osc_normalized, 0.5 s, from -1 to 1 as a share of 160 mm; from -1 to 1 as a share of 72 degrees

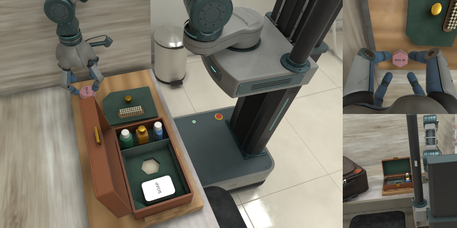R 579 11 94, 0 0 -100, 67 74 0, 62, tips 0 -41 157, 41 0 157, 0 41 158, -41 0 157. Base. Camera 503 662 698, -21 -59 -78, -96 27 5

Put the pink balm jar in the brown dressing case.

[-0.009, 0.005, -0.134, 0.000, 0.000, 0.000, 0.22, 0.000, 0.000, 0.000, 0.000, 0.000, 0.000, 0.000, 0.000, 0.000, 0.000, 0.000, 0.000, 0.000, 0.000, 0.000]
